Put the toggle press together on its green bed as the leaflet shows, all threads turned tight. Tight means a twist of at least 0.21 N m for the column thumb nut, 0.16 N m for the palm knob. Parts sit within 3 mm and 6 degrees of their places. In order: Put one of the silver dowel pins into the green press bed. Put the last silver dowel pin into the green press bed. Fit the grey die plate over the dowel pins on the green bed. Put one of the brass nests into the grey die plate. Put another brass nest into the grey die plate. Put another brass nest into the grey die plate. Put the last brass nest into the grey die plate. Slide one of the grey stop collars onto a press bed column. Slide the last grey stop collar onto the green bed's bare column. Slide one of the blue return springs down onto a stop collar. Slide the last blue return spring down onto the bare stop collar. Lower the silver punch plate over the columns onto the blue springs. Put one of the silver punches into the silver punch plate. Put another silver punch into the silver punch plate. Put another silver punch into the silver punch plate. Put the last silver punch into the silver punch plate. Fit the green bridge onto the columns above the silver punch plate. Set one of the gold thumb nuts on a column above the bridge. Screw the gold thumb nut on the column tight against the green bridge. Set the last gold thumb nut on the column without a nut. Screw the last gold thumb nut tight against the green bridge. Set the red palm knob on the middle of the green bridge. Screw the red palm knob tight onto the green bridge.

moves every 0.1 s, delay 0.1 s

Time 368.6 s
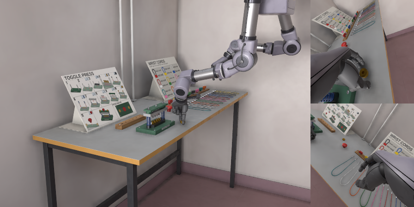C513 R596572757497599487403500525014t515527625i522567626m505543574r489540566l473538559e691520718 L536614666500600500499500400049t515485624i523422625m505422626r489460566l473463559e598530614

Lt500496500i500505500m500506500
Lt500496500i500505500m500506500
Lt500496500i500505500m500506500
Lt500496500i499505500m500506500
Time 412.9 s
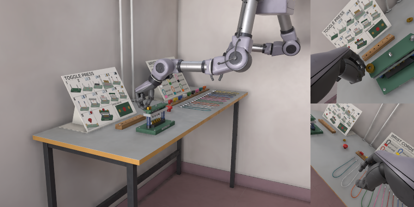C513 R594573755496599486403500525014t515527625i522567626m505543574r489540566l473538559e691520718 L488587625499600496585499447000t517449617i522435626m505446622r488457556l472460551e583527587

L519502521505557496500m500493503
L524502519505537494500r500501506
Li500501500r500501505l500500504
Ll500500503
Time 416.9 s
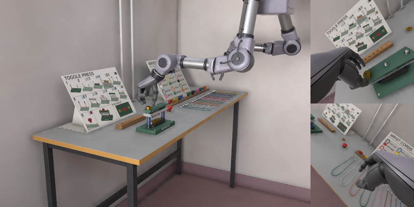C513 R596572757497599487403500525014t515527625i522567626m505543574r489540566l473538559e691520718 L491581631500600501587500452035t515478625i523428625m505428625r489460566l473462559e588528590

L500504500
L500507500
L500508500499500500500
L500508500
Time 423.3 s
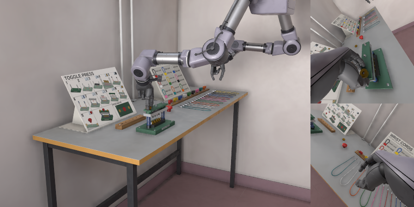C513 R596572757497599487403500525014t515527625i522567626m505543574r489540566l473538559e691520718 L492586631500600500486500401036t515478624i523428626m505428625r489460566l473462559e561520588

L500500500500501500500t500497500i500504500m500502500
Lt500494500i499507500m500506500
L500501500500501500500t500491500i499507499m500509500
Lt500495500i499507499m500505500
L500500500500502500500t500501500m500505500
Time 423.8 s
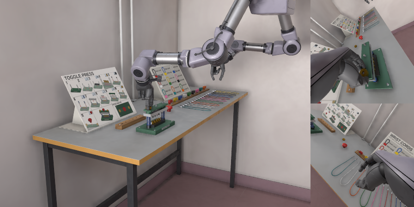C513 R595572756497599487403500525014t515527625i522567626m505543574r489540566l473538559e691520718 L492586631500600500484500401024t515474625i522435625m505435625r489460566l473462559e560520588

L500500501500503500500t501493498m500502499r500500499
L499501501t502481494i499507498m500507497r500500497l500500498
L499501500500503500500t503469489i499512496m500511495
L500500501500507500500t503469488i499514495m500512494r500500497l500500497
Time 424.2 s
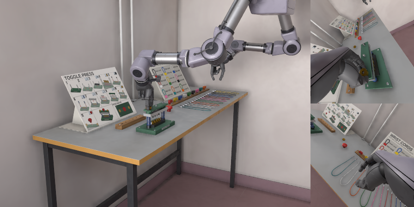C513 R596572756497599487403500525014t515527625i522567626m505543574r489540566l473538559e691520718 L492586630500600500481500402020t516472624i522437625m505437625r489460564l473462558e560519589

L500500501500510500500t502470488i499515495m500513494r500500497
L500500502500514500500l500500498
L500500502500518500500t501472489i499514495m500512495r500500497l500500498
L500500502500519500500t500473490l500500498
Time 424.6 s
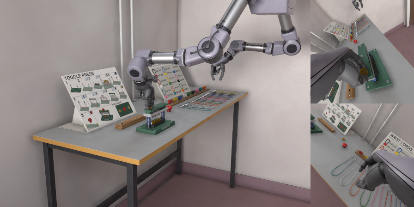C513 R595572756497599487403500525014t515527625i522567626m505543574r489540566l473538559e691520718 L492586630500600500465500406018t517470624i522437625m505438624r489460561l473462556e556518592

L501500502500519500500t498474491i499513496m500510496r500499497l500499498
L501500501500518500500t496476491m500508496r500499497l500499498
L501500501500516500500t495477492i499512496m500507497l500499498
L500500502500510500500t494478492i499512496r500499498l500499498
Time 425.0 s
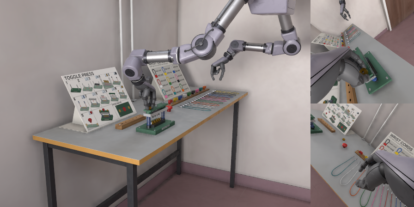C513 R595572756497599487403500525014t515527625i522567626m505543574r489540566l473538559e691520717 L492586630500600500443500418018t520470624i522437625m505439624r488459557l473461553e550515599

Lt493479493i499511496
Lt492480493m500506497r500499499l500499499
hold
L500500502500502500500t491479493r500499500
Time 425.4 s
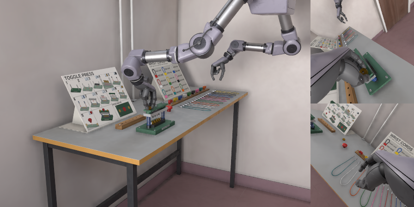C513 R596572756497599487403500525014t515527625i522567626m505543574r489540566l473538559e691520718 L492586630500600500439500421018t520471624i522437625m505439624r488458556l472460551e548514601

L500500502500507500500t491477492i499512496m500508497
L500500502500512500500t491476491
L500500502500515500500
L500500502501515500500i499513496
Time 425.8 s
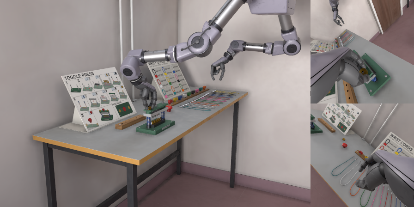C513 R596572756497599487403500525014t515527625i522567626m505543574r489540566l473538559e691520718 L492586630500600500433500426018t520470624i522437625m505438624r488457556l472460551e547513603

L499500503501510500500t490477491i499512496m500510496
hold
hold
Lt492483494i500508497m500508497
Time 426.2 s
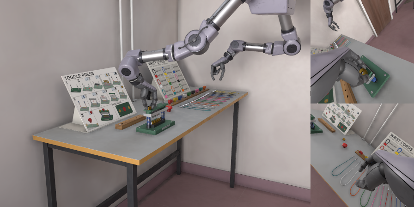C513 R596573756497599487403500525014t515527625i522567626m505543574r489540566l473538559e691520718 L492587630501600500424501435018t519470624i522438625m505437625r488457556l472460551e544511607

L499499503t497494498i500503499m500503499
Lt501500500i500499500m500499500
L499498503500501501500t500501500
L499495503i500499500m500499500
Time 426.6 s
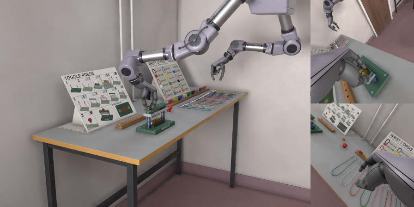C513 R596572756497599487403500525014t515527625i522567626m505543574r489540566l473538559e691520718 L492586630501600500423501436021t521472624i522436625m505436625r488457556l472460551e544511607

L499493502t498500500m500499500
L499491501t498501500i500497500m500497500
L499490502t498505499i501493500m500493500r500501503l500501502
L496491508500495500500t497507500i501491500m500492500r500502506l500502505
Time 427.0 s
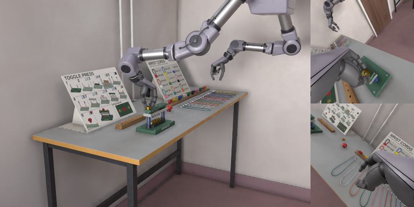C513 R595572757497599487403500525014t515527625i522567626m505543574r489540566l473538559e691520718 L492584631500600500423500436024t519474624i522435625m505435625r488457556l472460551e545512606

L491494516500488500500r500503507l501502506
L489499522500484500500t498503500m500497500r500502506l500501505
L488504524500483500500t498501500r500501504l500500503
L487507525501482500500m500499500l500500502
